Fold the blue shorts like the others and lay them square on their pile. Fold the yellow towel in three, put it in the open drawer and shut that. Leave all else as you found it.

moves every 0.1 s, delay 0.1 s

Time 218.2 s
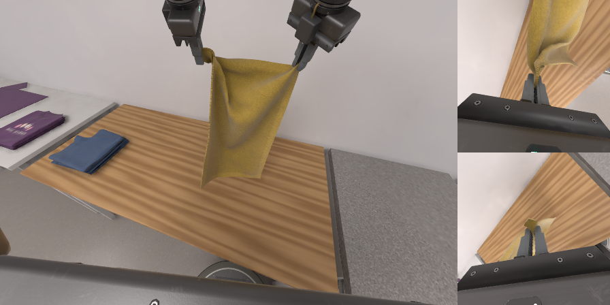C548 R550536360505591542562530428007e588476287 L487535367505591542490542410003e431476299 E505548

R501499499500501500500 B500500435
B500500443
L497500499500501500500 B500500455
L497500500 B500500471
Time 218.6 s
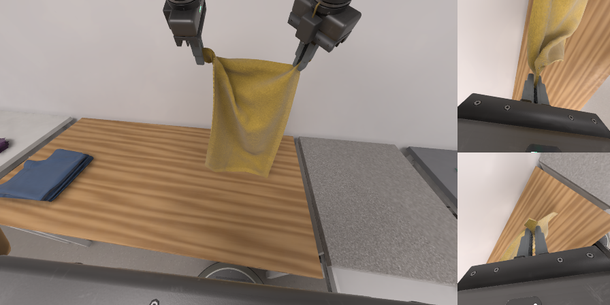C548 R550536360505591542561530427007e588476287 L487535367505591542490542410003e431476300 E505548

R497500500 L497500500
L497499500
hold
hold
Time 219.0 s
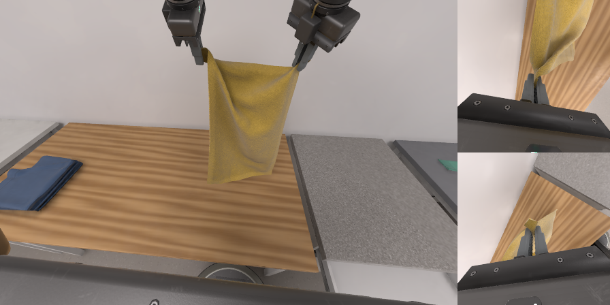C548 R550536360505591542561530427007e589476285 L486535367505591542489542410003e432476301 E505548

L500500499500500500500
hold
hold
R500499500
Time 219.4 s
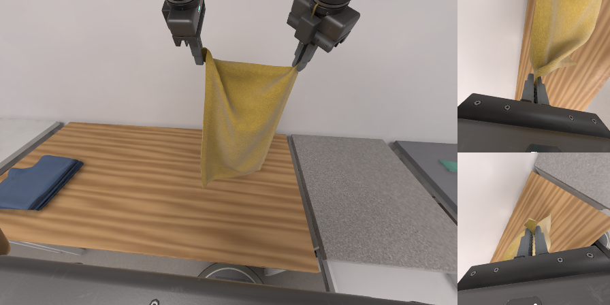C548 R550536360505591542561530427007e589476285 L486535367505591542489542410003e432476301 E505548

hold
hold
hold
hold
